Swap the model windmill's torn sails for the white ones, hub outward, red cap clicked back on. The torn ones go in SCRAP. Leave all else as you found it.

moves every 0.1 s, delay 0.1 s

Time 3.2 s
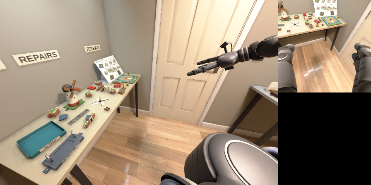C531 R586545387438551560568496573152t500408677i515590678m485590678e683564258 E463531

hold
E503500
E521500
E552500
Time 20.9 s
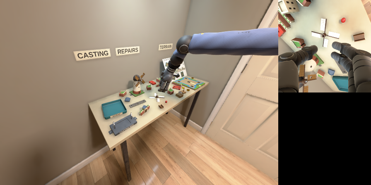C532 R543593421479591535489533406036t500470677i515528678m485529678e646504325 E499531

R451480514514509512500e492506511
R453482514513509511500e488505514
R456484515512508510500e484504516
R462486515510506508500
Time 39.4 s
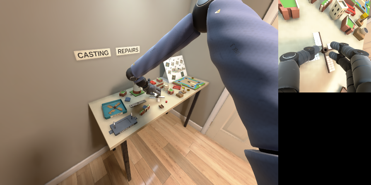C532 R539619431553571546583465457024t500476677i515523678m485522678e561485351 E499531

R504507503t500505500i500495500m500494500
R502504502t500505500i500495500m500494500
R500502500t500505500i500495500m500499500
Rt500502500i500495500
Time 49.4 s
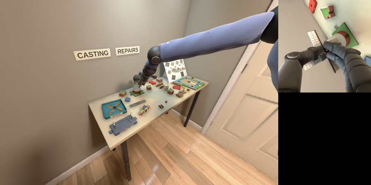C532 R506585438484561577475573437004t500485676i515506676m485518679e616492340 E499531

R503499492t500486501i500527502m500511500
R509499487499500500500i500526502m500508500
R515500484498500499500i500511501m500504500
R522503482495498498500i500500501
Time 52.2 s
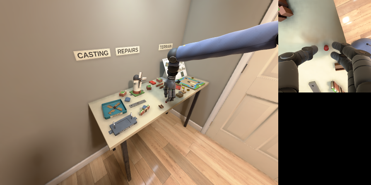C532 R561618414500600500518500402032t500472676i515527678m485527678e629497335 E499531

R498514499t500505500i500495500m500494500
R499509499t500505500i500495500m500494500
R500504499t500505500i500495500m500494500
R499501499t500505500i500495500m500494500
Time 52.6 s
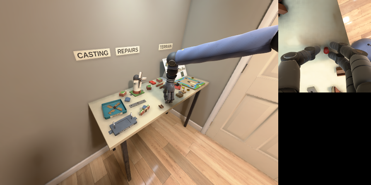C532 R560623414500600500518500402019t500478676i515521678m485519678e629500337 E499531

Rt500505500i500495500m500494500
R499499499t500505500i500495500m500494500
Rt500505500i500495500m500494500
Rt500499500i500495500m500499499
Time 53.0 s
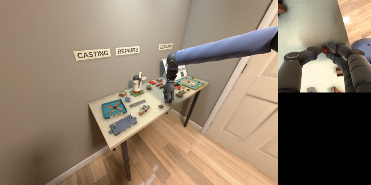C532 R560623414500600500518500402010t500483677i515516678m485514679e629500337 E499531

Ri500495500
Ri500495500
Rt500501500i500499500m500499500
Rt500505499i500499499m500496499
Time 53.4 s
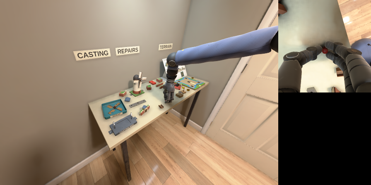C532 R560624414500600500518500402007t500482677i515510678m485514678e629500337 E499531

Rt500509497i500496498m500493498
Rt500510496i500494497m500491497
hold
Rm500490496
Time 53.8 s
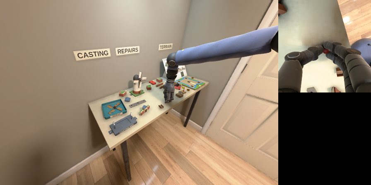C532 R560624414500600500518500402001t500486676i515506676m485514678e629500337 E499531

hold
R500499499
hold
hold
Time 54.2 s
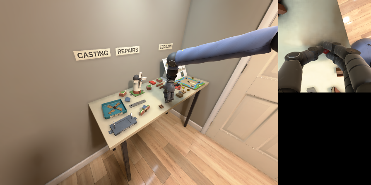C532 R560624414500600500518500402000t500486676i515504675m485514678e629500337 E499531

hold
R500494499
R500488499501500500500
R499479499502501502500
R499471498503502505500
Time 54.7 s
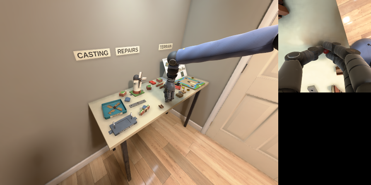C532 R561621414499600501518501402000t500486676i515504675m485514678e630499336 E499531

R500463498506503509500e528496476
R498461498508503512500e536500470
R495465500509504514500
R491472502510504515500
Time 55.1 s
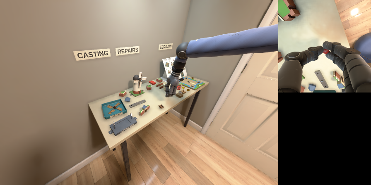C532 R560606414486598510512512402000t500486676i515504675m485514678e641497326 E499531

R486480503510505516500
R481487503510505517500
R479492504510504517500
R479494505511504516500
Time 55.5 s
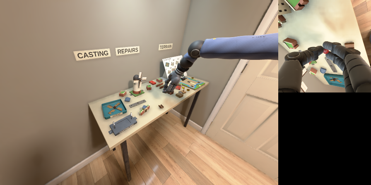C532 R554599416468592524502526403000t500486676i515504675m485514678e656505316 E499531

R478494505511505516500e526530484
R478494504511505517500e523530485
R478494504511505517500
R478494505511504517500
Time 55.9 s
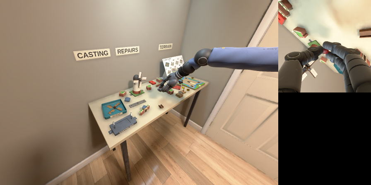C532 R544596419449575542486540410000t500486676i515504675m485514678e666516310 E499531

R478494505511504517500t500506498m500489496
R478495505511505516500
R477495505511505516500
R477496504511505517500
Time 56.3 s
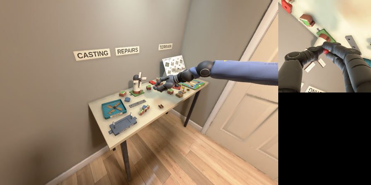C532 R534593422438555556470548418000t500486676i515504675m485514678e672529307 E499531

R477496504511504517500e506531501
R477495505511504517500e501530506
R476496505511505517500e500532509
R476496505511505516500e497534513
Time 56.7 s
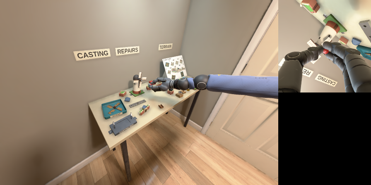C532 R525590425432531566453551428000t500486676i515504675m485514678e673540309 E499531

R476496506511504515500e490534519
R477497507510504514500e488532521
R479499508508504512500
R482499509506503509500
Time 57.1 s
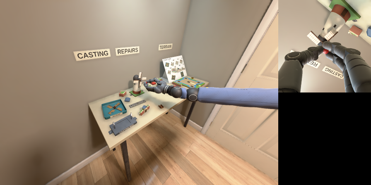C532 R516588428432507573438548438000t500486676i515504675m485513678e670552316 E499531

R486498508504501505500
R490499506
R495499503501500501500
hold
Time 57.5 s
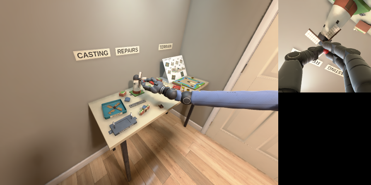C532 R512587432433500575434547441000t500486676i515504675m485513678e665557322 E499531

hold
hold
R497499500
R496499502
R495499503
